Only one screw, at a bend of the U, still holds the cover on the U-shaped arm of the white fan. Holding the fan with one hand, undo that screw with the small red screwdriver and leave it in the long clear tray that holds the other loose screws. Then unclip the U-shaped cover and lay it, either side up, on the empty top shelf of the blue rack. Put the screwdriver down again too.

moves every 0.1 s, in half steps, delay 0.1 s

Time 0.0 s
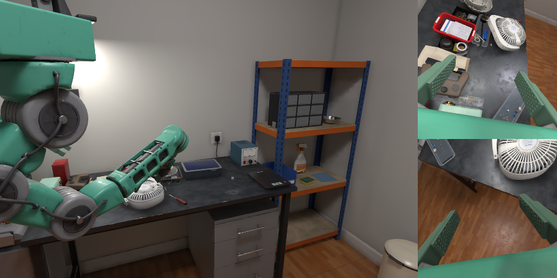C516 R437609462450582527555505584104e417579369 L327595523575564518530491405104e304580423

hold
B501497503
B503491510
B506482520
B509472531
B512463541
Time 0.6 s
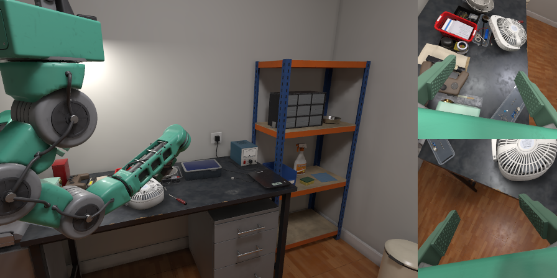C516 R439609465449582525551505586104e421579370 L327595521574564521534491406104e307580421

B515455549
B518449556
B521444563
B522440568
B523437571
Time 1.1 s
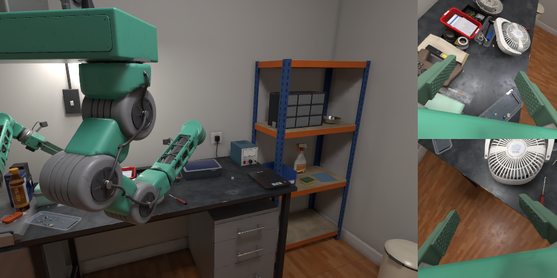C516 R450609479445582514533505594104e450579382 L329595511568564536552491415104e328580410

B524435574
B525434575
B524435573
B523437570
B522442565
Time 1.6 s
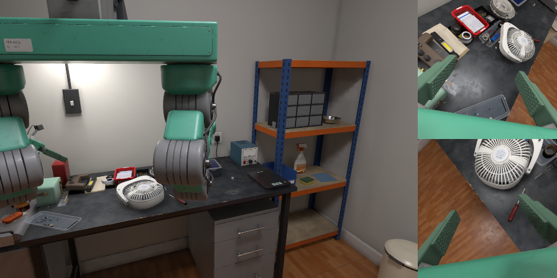C516 R460609501443582499506505600104e486579407 L335595499556564553573492433104e360580402

B520447559
B517452554
B514460546
B511468537
B508477527
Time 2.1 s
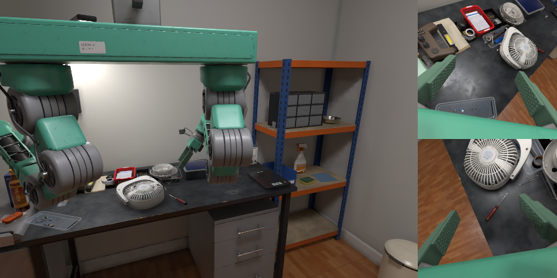C516 R464609519445582488486505599104e508579433 L341595492544564563585491449104e387580402

B504486516
hold
hold
hold
hold
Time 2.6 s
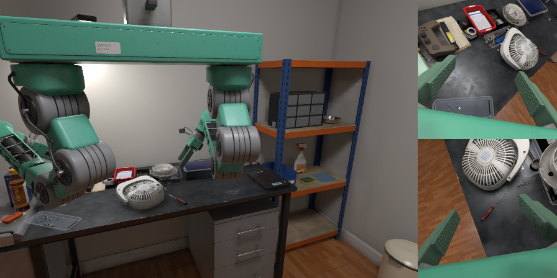C516 R463609522445582486482505598104e513579440 L342595490542564565587491452104e393580402

hold
hold
hold
L510502501506512517500
L522506505511526534500
L537510507515542553500
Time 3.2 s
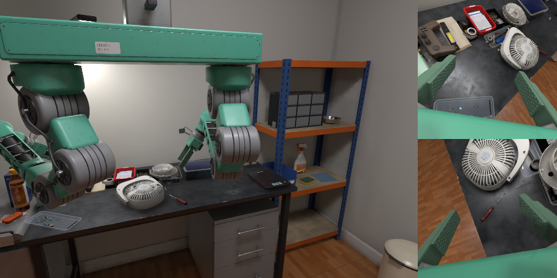C516 R463609522445582486482505598104e513579440 L342595491541565564586495450104e394580402

L545512508517554565500
L549512511520564573500
L549512511518568573500
L551512509516572573500
L549512509512574570500
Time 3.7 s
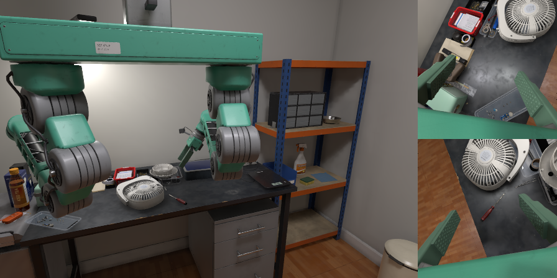C516 R463609522445582486482505598104e513579440 L354598493530576558542544420104e400585399

L551512509509576568500
L549510511507576566500
L551510509505580565500
L551512509501582563500
L549510509498582560500
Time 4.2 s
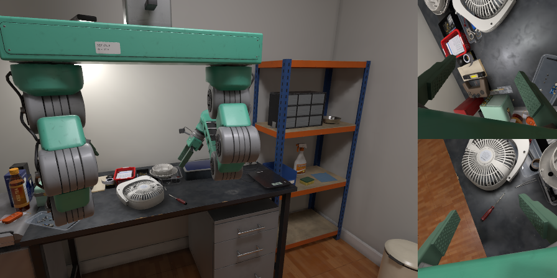C516 R463609522445582486482505598104e513579440 L366601495517586548454550426104e404590396

L549510509496584558500
L549510509492586555500
L550510507489588553500
L549508509487588551500
L551508509485588548500
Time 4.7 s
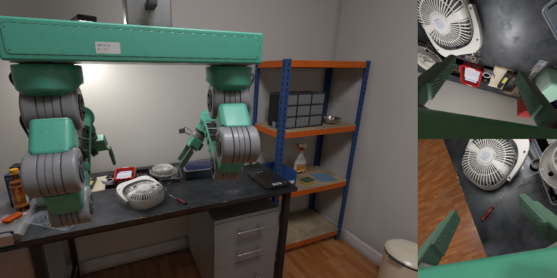C516 R463609522445582486482505598104e513579440 L379603497502593536402509484104e403592397

L551510509482590546500
L551510509478592543500
L549510509474592541500
L550508507472590539500
Re500502500 L550508507469590534500e508484531
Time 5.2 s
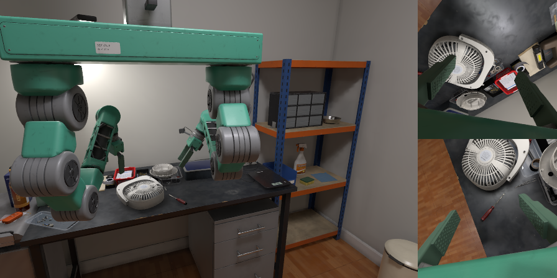C516 R463609522445582486482505598104e513579440 L392606500488596524425475561104e403593403

L550508507467590532500
L549506509464590529500
L547506509464584525500
L539504507469566518500
L528504504478548513500
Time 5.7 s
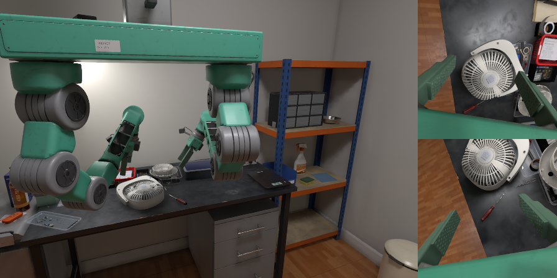C516 R463609522445582486482505598104e513579440 L405607502474596510498489599104e406589412

L514502500487526506500
hold
L500500500500500500500
hold
hold
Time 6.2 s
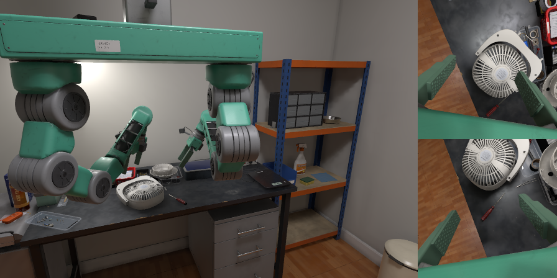C516 R463609522445582486482505598104e513579440 L408608502470595506521500598104e407585414

R512494504514484504460 L522506505502506500460
R527488510529466506460 L545514510504514503460e508504501
R544482516547446509460 L576522517505522505460e514498498
R552478519559432510500e500506500 L594526521505526507500e521504507
R558476520567422511460 L606530525507530509460
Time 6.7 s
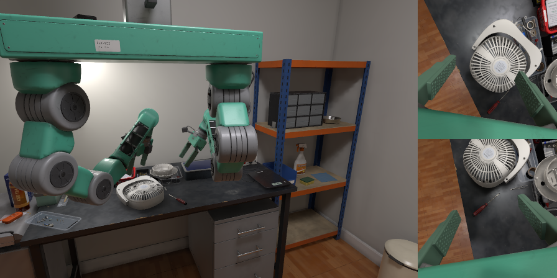C516 R468607524445583489462486591096e513580440 L417610504469594511529499596101e409586414

R559474522569420510460 L607530527507532509460
R559474522570420506460 L607532527507532509460
R559474522570420504462 L608532525507530511460
R560474520571420500500 L604534524507530511463
R562476521571420498500e503494508 L598538522507530511500
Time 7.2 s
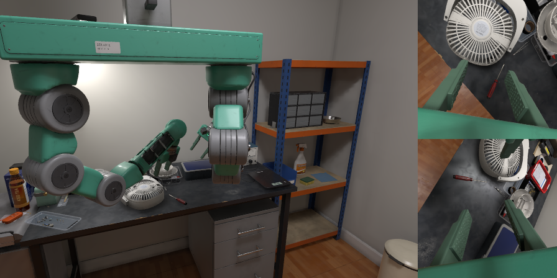C516 R483600529443582500420444524052e513583441 L444618511465590525554498584058e417588419

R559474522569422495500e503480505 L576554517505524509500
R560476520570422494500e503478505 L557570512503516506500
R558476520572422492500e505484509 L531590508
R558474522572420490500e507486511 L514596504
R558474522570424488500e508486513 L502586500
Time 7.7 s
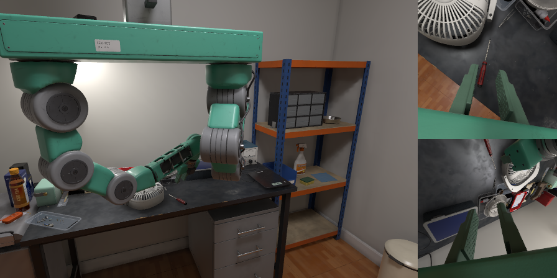C516 R499594534442581511433461437032e514580443 L462633515463587534568500573030e424589422

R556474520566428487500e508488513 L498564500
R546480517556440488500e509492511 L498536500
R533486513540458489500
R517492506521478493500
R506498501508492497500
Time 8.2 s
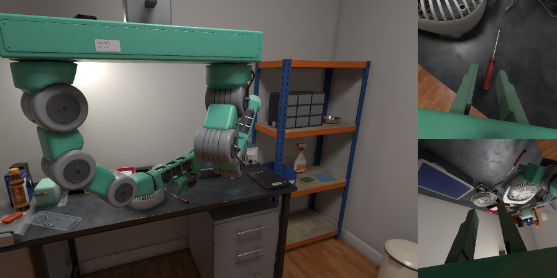C516 R511588539442579520480510403032e516578447 L463647515464587534568500573030e424591421

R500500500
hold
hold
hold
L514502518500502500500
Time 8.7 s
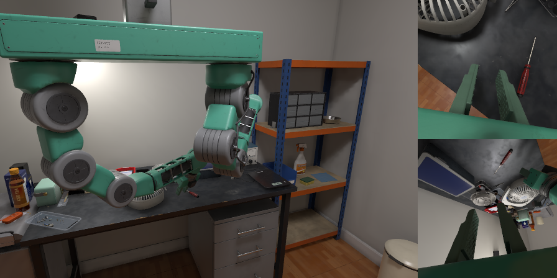C516 R512588539442579521483514402032e516578447 L462647515464587534568500573030e424591421

L527504540500504500500
L544506563500506500500
L551508572500508500500
L546508565500508500500
L534504549500506500500
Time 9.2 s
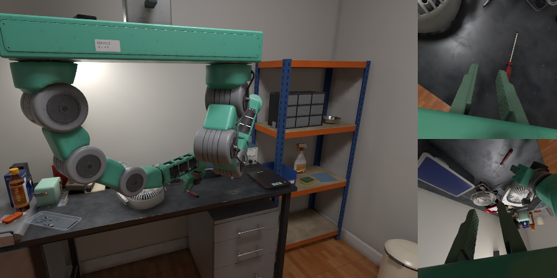C516 R512588539442579521483514402032e516578447 L470649526465587535571500571030e432585431

L519502525
hold
hold
hold
hold
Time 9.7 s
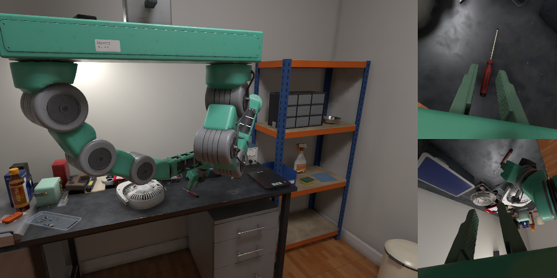C516 R512588539442579521483514402032e516578447 L474649532465587536572500569030e437580437

L497514510
L494528515
L489536519
L489534519
L488532514
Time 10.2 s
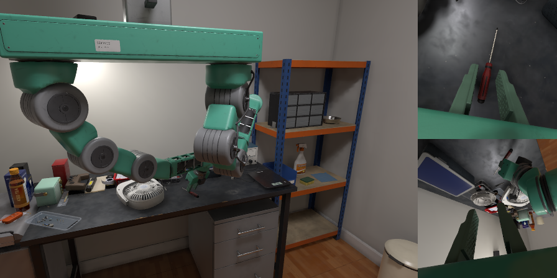C516 R512588539442579521483514402032e516578447 L473654534465587536572500569030e438579440

L490526511
L495516507
hold
hold
hold
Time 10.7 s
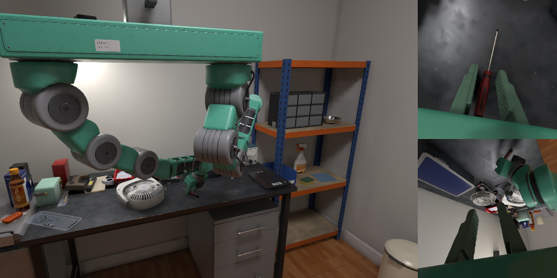C516 R512588539442579521483514402032e516578447 L472659537466587536573500569030e438577442

L500500500500500500470
hold
hold
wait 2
L500500500
hold
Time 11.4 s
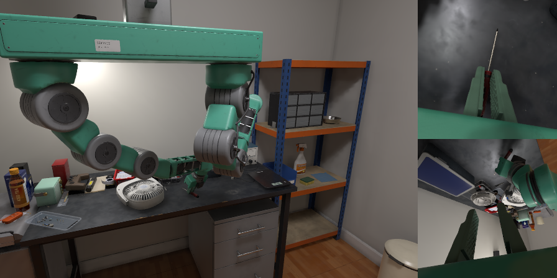C516 R512588539442579521483514402032e516578447 L471659537466587536573500569010e438577442

hold
hold
hold
hold
hold
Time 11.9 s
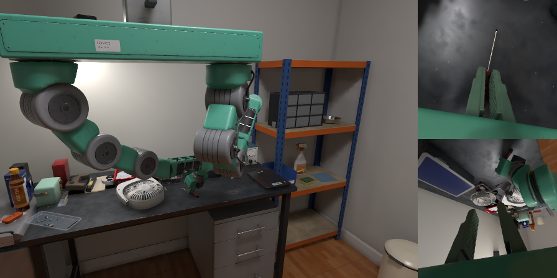C516 R512588539442579521483514402032e516578447 L471659537466587536573500569009e438577442

hold
hold
L500474500
R496500499 L498446500
R479502493 L494416499501498496500
R454504483 L483404494499494490500
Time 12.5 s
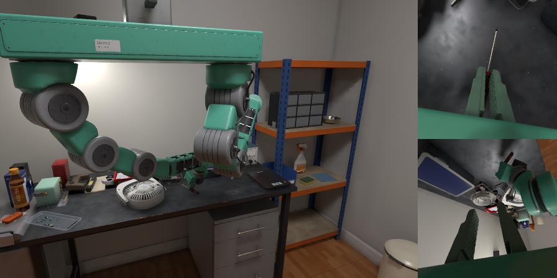C516 R511588539442579521483514402032e516578447 L471652537466587536573500569009e437578441

R425506473 L466402485495482465500
R405508469 L449412477488470442500
R394508465 L437416471482462429500e421524471
R390508465 L436416469476460426500e426512480
R392508463 L436416469469460429500e433498489
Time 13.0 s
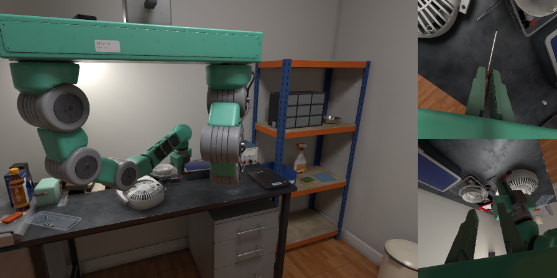C516 R490590532442579521483514402032e513582437 L461629532498597525551480583009e423584433

R390506463 L437416471467462435500e441486500
R394508465 L449432477469470447500
R400508466 L462448481475478460500
R421506473 L481472489485488480500
R442504480
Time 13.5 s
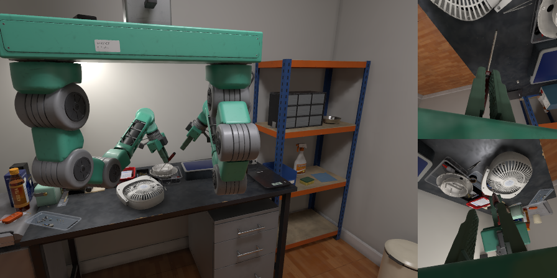C516 R463591523442579521483514402032e515586428 L448611526539592507518485597009e409582432

R469502490
hold
hold
L498500500
hold
R494508503
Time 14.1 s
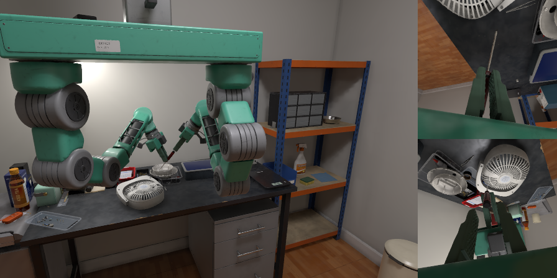C516 R458592521442579521483514402032e516586427 L448611525540592506517486598009e409581432

R483524508
R472538510
R466544511
R466544511
R470542510500500500500
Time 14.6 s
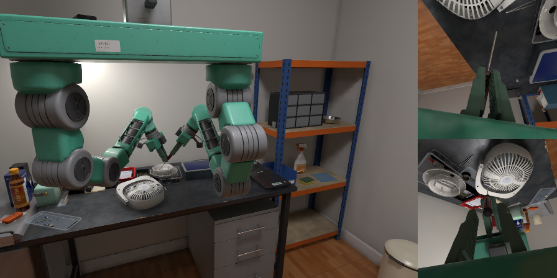C516 R453598523442579521483514402032e517588428 L447611525540592506517486598009e409581432

R479532507
R489514505
hold
hold
R500498500500500500468
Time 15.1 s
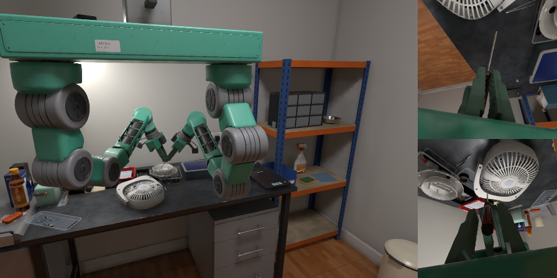C516 R448605525442579521483514402032e517590430 L447611525540592506517486598009e409581432

hold
R500500500
hold
hold
hold
hold
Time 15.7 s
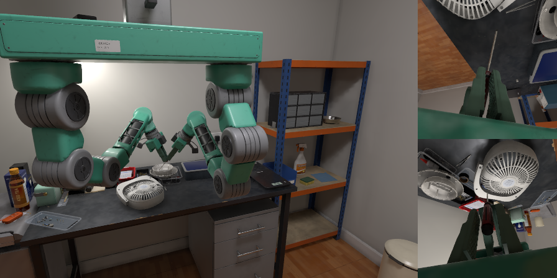C516 R448605525442579521483514402024e517590429 L447611525540592506517486598009e409581432

hold
hold
hold
hold
hold
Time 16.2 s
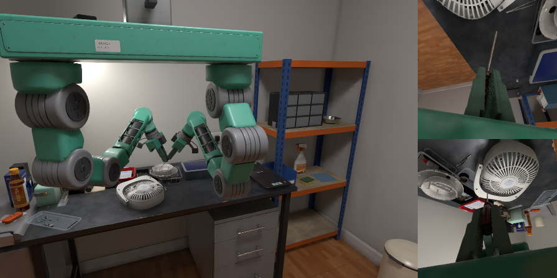C516 R448605525442579521483514402014e517590429 L447611525540592506517486598009e409581432

hold
hold
L500500500500500500536
hold
hold
hold
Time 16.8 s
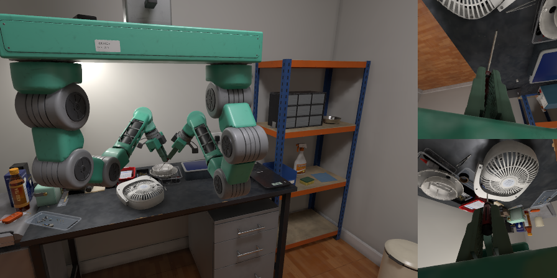C516 R448605525442579521483514402014e517590429 L447611525540592506517486598011e409581432

hold
hold
hold
hold
hold
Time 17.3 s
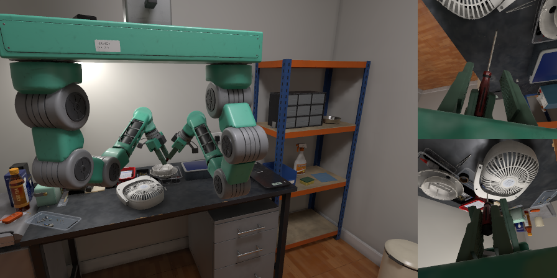C516 R448605525442579521483514402014e517590429 L447611525540592506517486598045e409581432

hold
L496488499
L486468498
L476450499498496498500
L468446500494486497500
L467464506484464496500
L470492512473434494500
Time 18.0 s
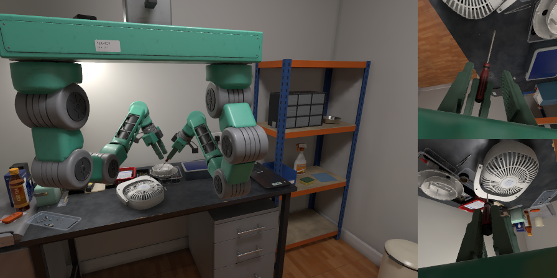C516 R448605525442579521483514402014e517590429 L443602525541591506513488598045e407578433

L473516518465410491500
L473524520461404489500
R498500502494510499500 L473528520461402487500
R493502509482524500500 L473528520460402486500
R487504518468546500500 L473528520460402484500
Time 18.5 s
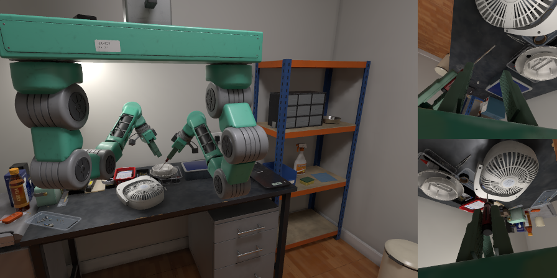C516 R448605525443579521481512403014e517589430 L436605529542590510444518581045e405575433

R482508526458566500500 L473526522460404484500
R478508529451578501500 L473528522460404484500
R478508529449586501500 L473528522458404482500e491504505
R477506531451590501500e473488551 L473530520456404480500e490504503
R477508531456592500500 L473528520456404480500
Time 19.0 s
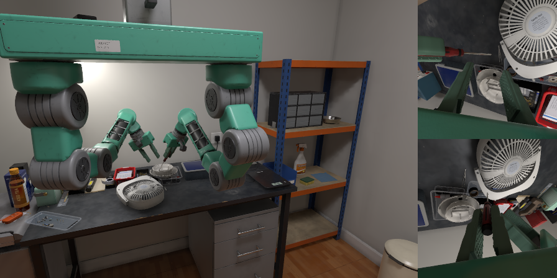C516 R444607531454586520431480430014e513586440 L429612535545588514411545500045e402574433

R476508531458594500500 L473528520456406480500
R478508529462596501500 L473528520457406478500
R478506529466594499500 L473528522457406478500
R480506529470592500500 L473526520455408478500
R482504528476584499500 L473526520455408476500
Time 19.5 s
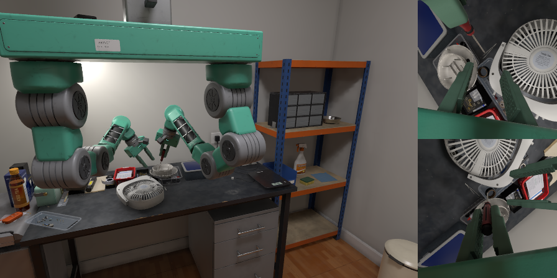C516 R438609539470594519406468512014e505581452 L422619540547586519456542421045e400573434

R485504520482566500500 L473526522455408474500
R490502511490542501500 L475532517459416476500
R497502504496520501500 L478538513466432481500
L485544508478456487500
R500500500500500500500 L489548505
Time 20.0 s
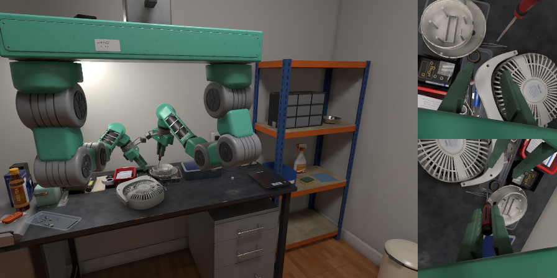C516 R434610543480596518425473560014e500576458 L416627545549584523530509405045e398570437

L494540501498494500500
L496520499
L500504500
hold
hold
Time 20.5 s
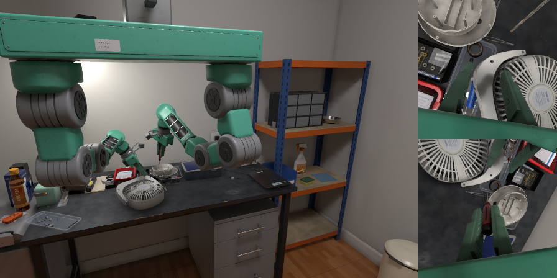C516 R434610543480596518425473560014e500576458 L414635546549584524539504408045e397572437

R479506493 L500512502492500497500
R457512488 L501526504485498494500
R449518489 L499528506487498494500
R454520494 L497522504
R472528496 L498522498
R486530500 L499520496
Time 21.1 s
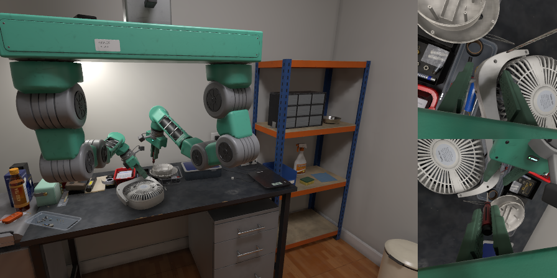C516 R426613541480596518425473560014e496576459 L414639547551584518540496408045e396570443

R495522503 L500510498500500500500
hold
L500500500
hold
hold
L500500500500500500488
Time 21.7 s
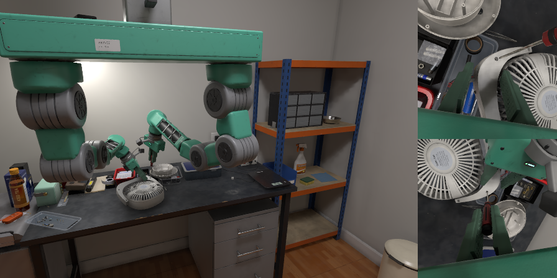C516 R424617541480596518425473560014e496577460 L414642546551584518540495408045e396571443

hold
hold
hold
hold
hold
hold
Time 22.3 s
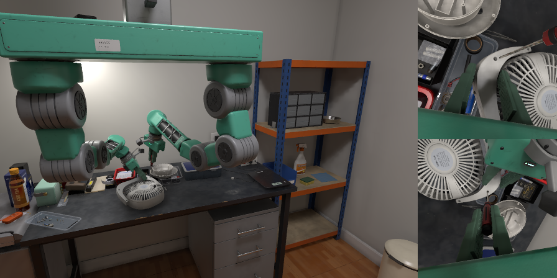C516 R424617541480596518425473560014e496577460 L414642546551584518540495408037e396571443

hold
L500500502500500500507
hold
hold
L500498500500500500506
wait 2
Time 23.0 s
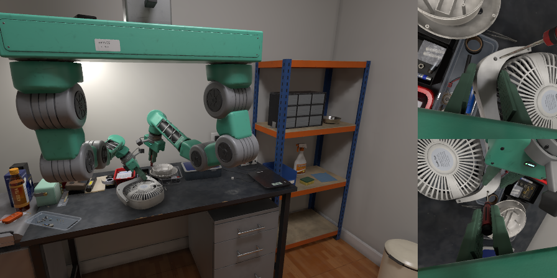C516 R424617541480596518425473560014e496577460 L414642546551584518540496408037e396571443

R500506502
R497512504
R497516504
R497512504
hold
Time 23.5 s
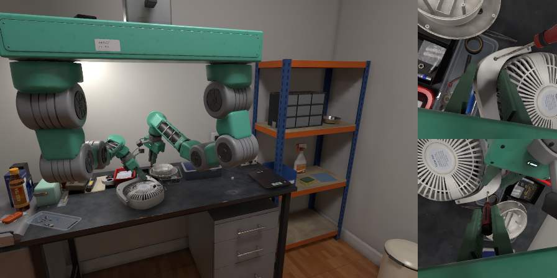C516 R423619542480596518425473560014e496578460 L414642546551584518540496408037e396571443

hold
R500500502
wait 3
R500498502
hold
hold
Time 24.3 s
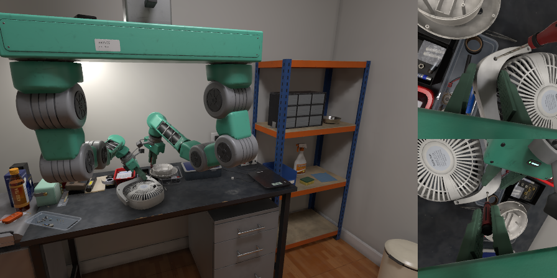C516 R423620542480596518425473560014e496578460 L414642546551584518540496408037e396571443

hold
R498500500
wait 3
R502502500
hold
hold
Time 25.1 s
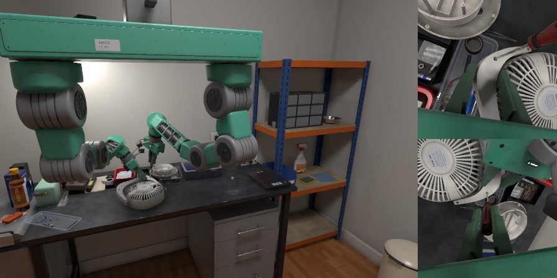C516 R423620542480596518425473560014e495578460 L414642546551584518540496408037e396571443

R500498500
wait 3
R500502500
R500504502
R498504502
R498502502
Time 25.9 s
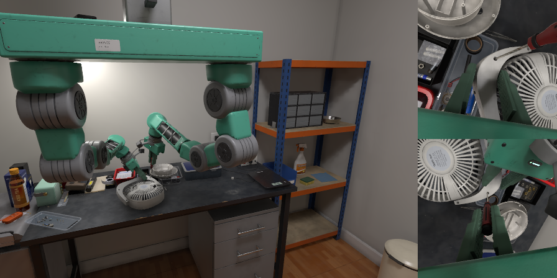C516 R423621542480596518425473560014e496578460 L414642546551584518540496408037e396571443

R498504502
R500506500 L500500500
hold
R500506500
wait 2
R500502500
R500500500498506502500
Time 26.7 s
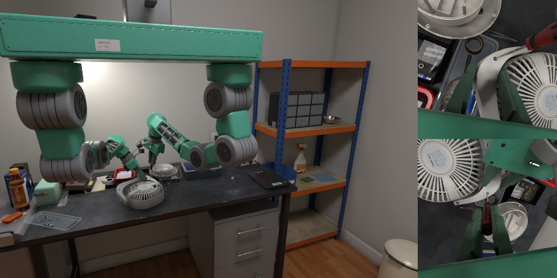C516 R423621543480596518425473560014e495578460 L414642546551584518540496408036e396571443

R500500500493536507500
R500500500486568512500
R500500498482588516500
R500500500482586516500
R500504500488554511500
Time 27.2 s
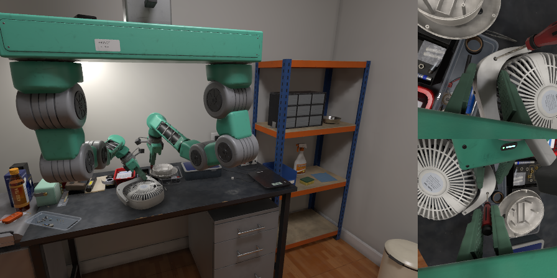C516 R423621543480596518464475590014e496577460 L414642546551584518539496408036e396571443

R500506500495514503500
R500506500509456493500e498512502
R500506500519408482500 L500498500
R498506500525384479500
R500504500527378478500
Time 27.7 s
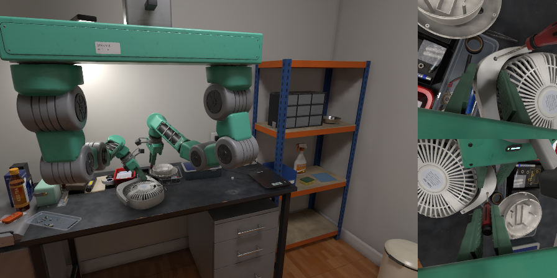C516 R423621543480596518442473577014e495578460 L414642546551584518540496408036e396572443

R500504500527376478500
R500504500527376478500
R500504500525378477500
R500504500527376478500
R498504500527376478500
